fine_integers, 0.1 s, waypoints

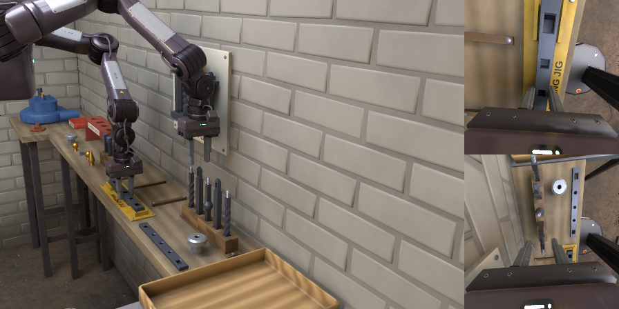R 551 -298 1035, 0 0 -100, -99 -16 0, 40. L 381 -36 842, 0 1 -100, -99 -17 0, 26. Base. Camera 159 -1477 1458, 37 88 -31, 93 -38 3
55079,-29842,103461,-23946,20285,-5,4050,38098,-3577,84167,-23974,20225,112,2585,0,0,0

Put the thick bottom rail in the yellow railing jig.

55102,-29795,103500,-23917,20317,-28,4050,38082,-3541,83909,-23976,20223,43,4487,13,-29,-1
